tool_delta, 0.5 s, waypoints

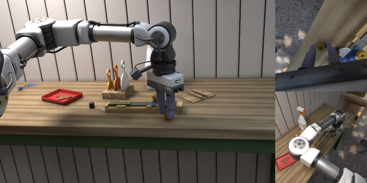R 51 373 819, 0 100 0, -56 0 83, 29. Base. Camera 401, -3 35 94, 100 9 0

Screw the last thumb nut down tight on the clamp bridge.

R499500498500500500482 B500500500
